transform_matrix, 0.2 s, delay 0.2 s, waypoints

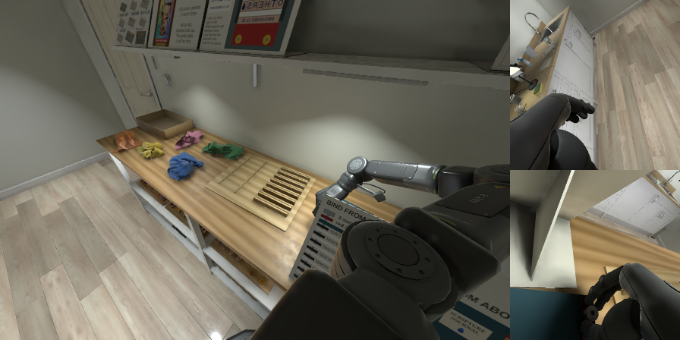R 162 -535 65, 0 0 -100, 41 91 0, 19, tips 15 29 124, 24 63 126, 7 64 125, -10 43 55, -22 42 51. L 275 381 343, 0 0 -100, -87 -50 0, 96, tips 15 12 123, 21 -106 124, 4 -106 125, -13 -107 122, -28 -104 102. Base. Head -43 39. Camera 51 -60 619, 57 -53 -62, -68 -73 0
right matrix: -0.914 0.405 -0.001 0.162 0.405 0.914 0.001 -0.535 0.001 0.000 -1.000 0.065; gripper: 0.019; thumb: 0.015 0.029 0.124; index: 0.024 0.063 0.126; middle: 0.007 0.064 0.125; ring: -0.010 0.043 0.055; little: -0.022 0.042 0.051
left matrix: 0.501 -0.866 0.002 0.275 -0.866 -0.501 0.002 0.381 0.000 -0.003 -1.000 0.343; gripper: 0.096; thumb: 0.015 0.012 0.123; index: 0.021 -0.106 0.124; middle: 0.004 -0.106 0.125; ring: -0.013 -0.107 0.122; little: -0.028 -0.104 0.102
base: 0.000 0.000 0.000
head: -0.753 0.673

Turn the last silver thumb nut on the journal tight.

right matrix: -0.955 -0.297 -0.001 0.165 -0.297 0.955 -0.004 -0.535 0.002 -0.003 -1.000 0.065; gripper: 0.024; thumb: 0.015 0.028 0.124; index: 0.025 0.068 0.126; middle: 0.007 0.067 0.125; ring: -0.010 0.040 0.060; little: -0.022 0.039 0.055
left matrix: 0.495 -0.869 0.002 0.275 -0.869 -0.495 0.001 0.381 0.000 -0.002 -1.000 0.343
head: -0.751 0.672
